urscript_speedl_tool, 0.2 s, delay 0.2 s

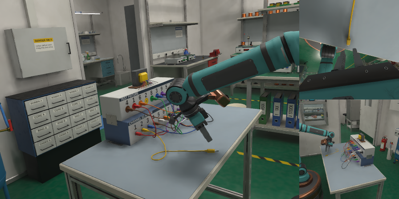R 196 410 876, 47 88 4, -9 0 100, 24. Camera 481, -2 26 97, 100 9 0

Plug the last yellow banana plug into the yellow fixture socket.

speedl(in_tool([0.051, 0.005, 0.098, 0.13, -0.24, 0.21]), a=5)
rq_move(200)
